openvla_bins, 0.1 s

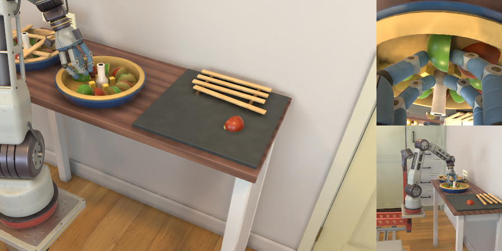R -351 -180 1262, 33 86 38, 27 -47 84, 24, tips 18 -20 147, 18 20 147, -18 13 144, -18 -13 144. Base. Camera 683, 7 -80 -60

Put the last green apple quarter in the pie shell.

128 129 129 128 128 128 49 128 127 128 128 128 128 128 129 128 128 127 128 128 128 128
